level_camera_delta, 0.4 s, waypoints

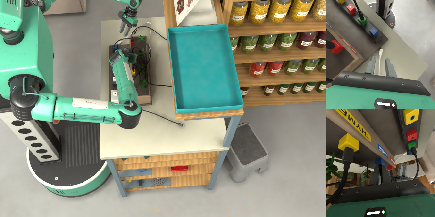R -188 1524 1163, 22 71 67, -95 0 31, 11. L -250 1579 1365, -38 86 -33, -65 1 76, 28. Base. Camera 1649, -1 88 48, 100 1 0

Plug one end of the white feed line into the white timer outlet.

R500498500501500500489 L478548482500504500493 B500500500
